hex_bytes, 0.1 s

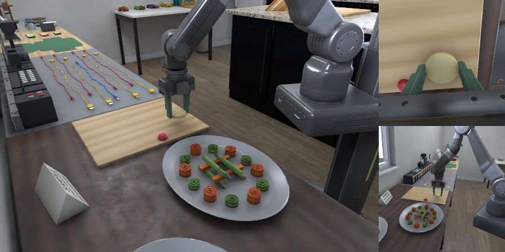R -46 404 825, 0 100 0, 84 0 55, 55. Camera 461, -1 49 87, 100 2 0

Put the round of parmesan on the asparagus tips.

71C7DA76780080080084F
